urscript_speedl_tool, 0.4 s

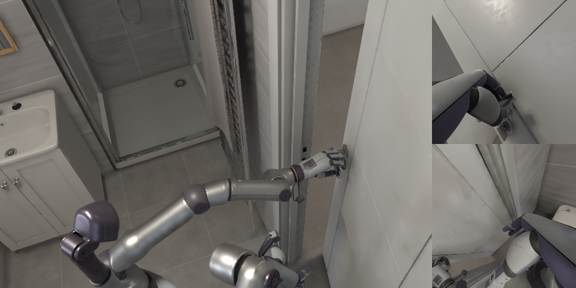R 60 969 428, 20 62 76, 58 55 -60, 106, tips 16 -12 136, 28 115 137, 5 116 138, -18 116 134. L 291 1224 853, 74 63 26, -59 78 -20, 14, tips 17 -37 137, 24 -67 138, 5 -67 137, -14 -72 135. Camera 2215, -10 77 64, 99 12 0

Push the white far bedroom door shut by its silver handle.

speedl(in_tool([0.000, 0.000, 0.000, 0.00, 0.00, 0.00]), a=5) # right
rq_move(0) # right
set_thumb([0.000, 0.000, 0.000]) # right
set_index([0.000, 0.000, 0.000]) # right
set_middle([0.000, 0.000, 0.000]) # right
set_ring([0.000, 0.000, 0.000]) # right
speedl(in_tool([-0.009, 0.092, -0.113, 0.00, -0.20, -0.16]), a=5) # left
rq_move(247) # left
set_thumb([0.001, -0.016, 0.000]) # left
set_index([-0.001, 0.015, 0.000]) # left
set_middle([0.000, -0.005, 0.001]) # left
set_ring([-0.001, -0.003, 0.001]) # left
